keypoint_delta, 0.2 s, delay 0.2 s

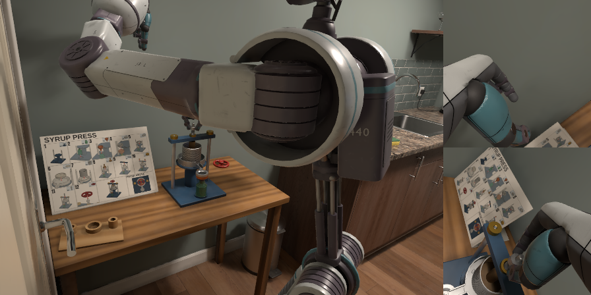R -92 400 1234, -1 100 0, -98 -1 20, 7, tips 21 37 153, 24 75 155, 8 54 90. L -302 80 1221, 0 100 1, 39 0 -92, 31, tips 22 -22 153, 22 -94 155, 8 -54 93. Base. Camera 705, 3 37 93, 100 -8 0

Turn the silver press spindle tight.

R501499499493501500507501501t504532488i507465484m500500493 L501500500501499496497499504t500500500i500500500m500500500 B500500500
